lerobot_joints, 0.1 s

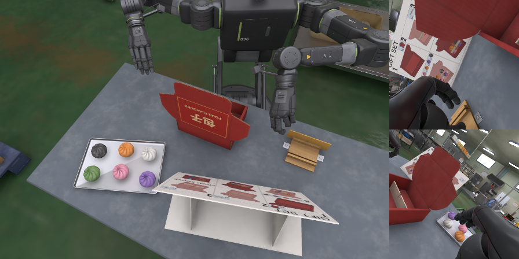R joints 106 127 -67 132 114 -51 -8, 324 -418 167, 40 11 -91, 88 23 42, 96, tips 15 -12 123, 21 106 124, 4 106 125, -13 107 122, -28 104 102. L joints 115 25 -89 106 60 -89 48, 547 60 102, 20 37 -91, -90 43 -2, 30, tips 15 -24 124, 24 -69 125, 6 -69 125, -10 -40 66, -22 -39 60. Torso joints 171. Base. Camera 1025 -185 857, -52 -6 -85, -4 100 -5
{"right_j1.pos": 106.1, "right_j2.pos": 126.8, "right_j3.pos": -66.9, "right_j4.pos": 132.2, "right_j5.pos": 114.5, "right_j6.pos": -51.2, "right_j7.pos": -8.2, "right_grip.pos": 100, "right_thumb_x.pos": 15.0, "right_thumb_y.pos": -12.1, "right_thumb_z.pos": 123.1, "right_index_x.pos": 21.1, "right_index_y.pos": 105.7, "right_index_z.pos": 124.2, "right_middle_x.pos": 4.0, "right_middle_y.pos": 106.4, "right_middle_z.pos": 125.3, "right_ring_x.pos": -12.5, "right_ring_y.pos": 106.7, "right_ring_z.pos": 121.6, "right_little_x.pos": -28.1, "right_little_y.pos": 104.4, "right_little_z.pos": 102.2, "left_j1.pos": 114.5, "left_j2.pos": 24.8, "left_j3.pos": -89.3, "left_j4.pos": 106.3, "left_j5.pos": 59.7, "left_j6.pos": -88.7, "left_j7.pos": 48.0, "left_grip.pos": 31, "left_thumb_x.pos": 14.8, "left_thumb_y.pos": -24.0, "left_thumb_z.pos": 124.1, "left_index_x.pos": 24.0, "left_index_y.pos": -69.0, "left_index_z.pos": 125.3, "left_middle_x.pos": 6.4, "left_middle_y.pos": -69.3, "left_middle_z.pos": 125.0, "left_ring_x.pos": -10.1, "left_ring_y.pos": -40.4, "left_ring_z.pos": 65.7, "left_little_x.pos": -21.5, "left_little_y.pos": -38.9, "left_little_z.pos": 59.6, "t1.pos": 170.6, "forward.pos": 0.0, "left.pos": 0.0, "turn_left.pos": 0.0}

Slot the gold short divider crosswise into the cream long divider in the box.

{"right_j1.pos": 106.1, "right_j2.pos": 126.8, "right_j3.pos": -66.9, "right_j4.pos": 132.2, "right_j5.pos": 114.5, "right_j6.pos": -51.3, "right_j7.pos": -8.2, "right_grip.pos": 100, "right_thumb_x.pos": 14.9, "right_thumb_y.pos": -12.0, "right_thumb_z.pos": 123.1, "right_index_x.pos": 21.1, "right_index_y.pos": 105.6, "right_index_z.pos": 124.3, "right_middle_x.pos": 3.9, "right_middle_y.pos": 106.3, "right_middle_z.pos": 125.3, "right_ring_x.pos": -12.6, "right_ring_y.pos": 106.7, "right_ring_z.pos": 121.6, "right_little_x.pos": -28.1, "right_little_y.pos": 104.3, "right_little_z.pos": 102.2, "left_j1.pos": 113.0, "left_j2.pos": 33.2, "left_j3.pos": -89.4, "left_j4.pos": 108.1, "left_j5.pos": 58.9, "left_j6.pos": -85.6, "left_j7.pos": 42.5, "left_grip.pos": 32, "left_thumb_x.pos": 14.8, "left_thumb_y.pos": -23.6, "left_thumb_z.pos": 124.0, "left_index_x.pos": 23.9, "left_index_y.pos": -69.1, "left_index_z.pos": 125.2, "left_middle_x.pos": 6.4, "left_middle_y.pos": -69.4, "left_middle_z.pos": 125.0, "left_ring_x.pos": -10.2, "left_ring_y.pos": -40.4, "left_ring_z.pos": 65.7, "left_little_x.pos": -21.3, "left_little_y.pos": -38.9, "left_little_z.pos": 59.7, "t1.pos": 170.6, "forward.pos": 0.1, "left.pos": 0.0, "turn_left.pos": 0.0}
